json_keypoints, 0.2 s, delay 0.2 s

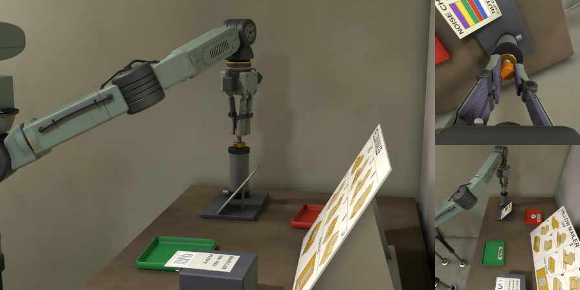R 664 439 1016, 1 0 -100, -92 39 -1, 18. Base. Camera 1170 -1225 1313, -32 93 -19, 95 32 0
{"arm": {"points": [663.5, 439.5, 1136.4, 681.8, 431.7, 1016.5, 646.9, 446.7, 1016.3]}, "base": [0.0, 0.0, 0.000]}

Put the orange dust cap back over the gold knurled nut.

{"arm": {"points": [664.4, 438.6, 1131.8, 678.3, 432.8, 1011.9, 651.1, 444.5, 1011.8]}}
